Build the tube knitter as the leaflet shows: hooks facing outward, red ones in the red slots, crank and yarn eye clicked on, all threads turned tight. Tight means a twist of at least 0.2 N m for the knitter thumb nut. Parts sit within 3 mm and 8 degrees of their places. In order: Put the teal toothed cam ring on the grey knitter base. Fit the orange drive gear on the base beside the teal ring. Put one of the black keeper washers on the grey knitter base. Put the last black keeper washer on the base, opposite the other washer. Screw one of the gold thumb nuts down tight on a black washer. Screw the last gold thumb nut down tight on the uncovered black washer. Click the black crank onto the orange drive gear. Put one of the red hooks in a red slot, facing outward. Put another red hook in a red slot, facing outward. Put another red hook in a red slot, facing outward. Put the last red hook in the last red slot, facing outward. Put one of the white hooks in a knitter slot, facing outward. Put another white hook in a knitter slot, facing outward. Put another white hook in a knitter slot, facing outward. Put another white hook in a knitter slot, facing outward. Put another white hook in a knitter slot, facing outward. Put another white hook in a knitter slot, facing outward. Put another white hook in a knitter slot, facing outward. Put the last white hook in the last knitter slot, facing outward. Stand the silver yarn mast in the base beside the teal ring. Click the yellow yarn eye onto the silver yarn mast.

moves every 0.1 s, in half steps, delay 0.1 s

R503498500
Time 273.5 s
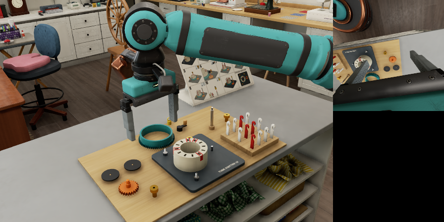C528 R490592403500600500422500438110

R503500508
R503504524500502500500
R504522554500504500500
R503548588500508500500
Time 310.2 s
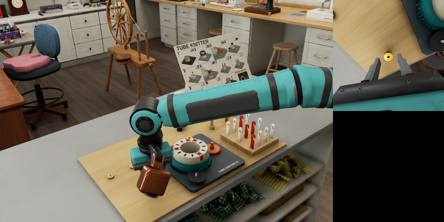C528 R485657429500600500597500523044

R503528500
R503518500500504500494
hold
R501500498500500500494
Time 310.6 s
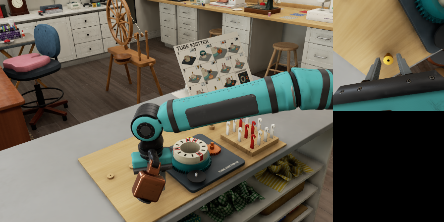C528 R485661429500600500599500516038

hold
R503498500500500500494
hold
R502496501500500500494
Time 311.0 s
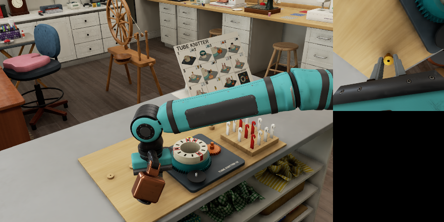C528 R485661429500600500599500516025

hold
R503494500500500500494
R507484501500496500500
R517472504500488500500
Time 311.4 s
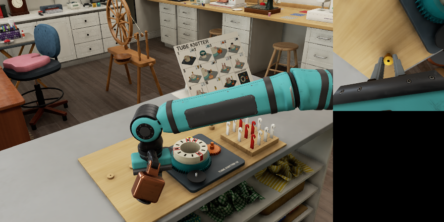C528 R485661429500600500599500516023

R548462518499462502500
R583456530499434502500
R616454543502408501500
R634454548502396501500
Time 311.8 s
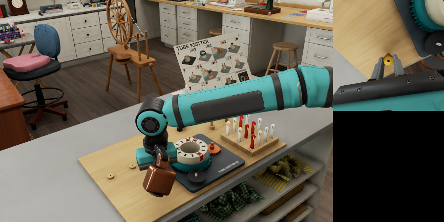C528 R496655433499600499589501545023

R629460546503398500500
R613468540501410498500
R584484531501434498500
R557498520501456498500
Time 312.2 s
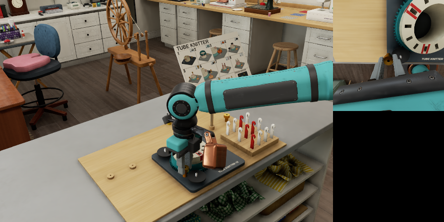C528 R515650439499600499554501584023

R530502511501476498500
R514502505
hold
hold
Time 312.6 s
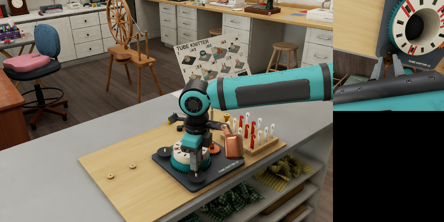C528 R518650441500600500545500590023

hold
R504502498
R504508498
R506516500
R503518500
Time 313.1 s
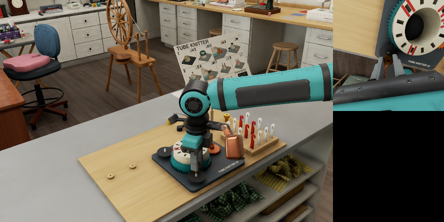C528 R518651441500600500545500589023

hold
R503506500
hold
hold
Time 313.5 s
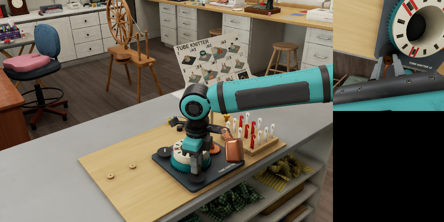C528 R518653441500600500545500589023

R503500500500546500500
R503500500500594500500
R503500500498632499500
R503500500498644499500
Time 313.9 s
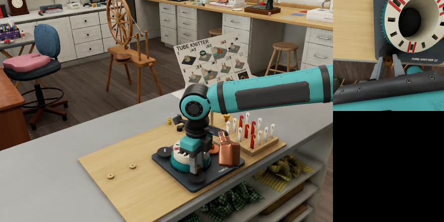C528 R518653441500600500582500557023

R503500500500646500500
R503500500500648500500
R504500501500648500500
R504500501500648500500
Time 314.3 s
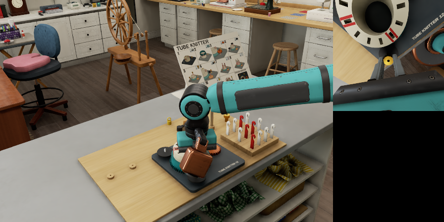C528 R518653441500600500599500488023

R506500500500648500500
R506500500500648500500
R506500500500648500500
R506500500498648499500
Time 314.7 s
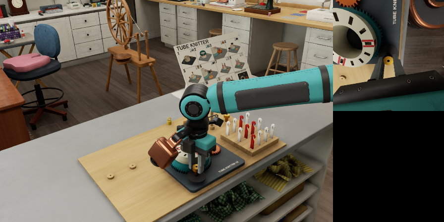C528 R518653441500600500557500418023

R506500500498648499500
R506500500498648499500
R506500500500648500500
R506500500500648500500
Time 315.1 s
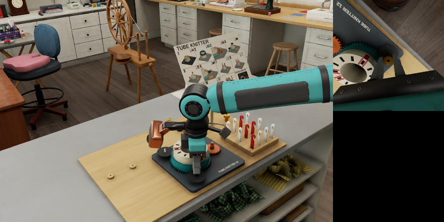C528 R518653441500600500467500406023

R506500500500648500500
R506500500498648499500
R506500500498648499500
R504500498498648499500
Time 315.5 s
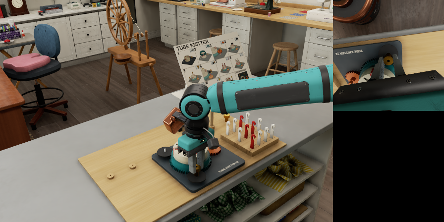C528 R518653441499600500408499461023

R504500498498648499500
R504500498498648499500
R504500498498648499500
R504500498498648499500
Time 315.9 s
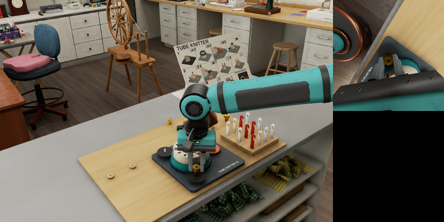C528 R518653441499600500406499533023

R504500498498648499500
R504500498498648499500
R504500498498648499500
R504500498498640499500
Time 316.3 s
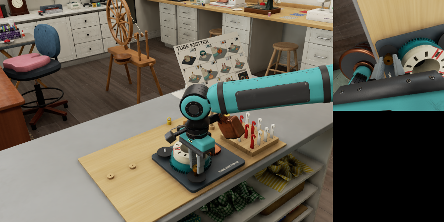C528 R518653441500600500472499596023

R504500498497602500500
hold
hold
hold
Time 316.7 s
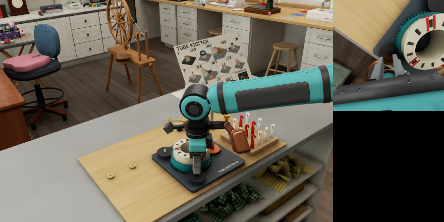C528 R518654441500600500505500600023

hold
hold
R503498500500454500510
R503498500500408500509
R503498500500370500500
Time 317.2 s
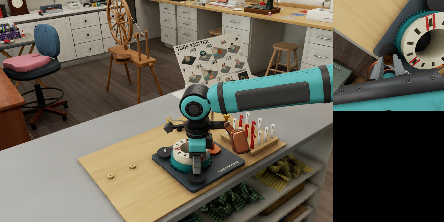C528 R518654441500600500485500599033

R503496500500360500500
R503498500500356500500
R503496500500356500500
R503498500500354500500
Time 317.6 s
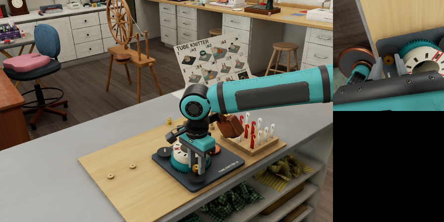C528 R518654441500600500425500566032

R501498498502354501500
R501498498502354501500
R504498498500354503500
R504496498499356502500
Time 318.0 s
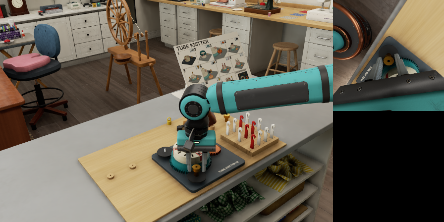C528 R518654441500600500402500478032

R503496500499356502500
R503496500502356501500
R503498500502354501500
R503498500500354503500
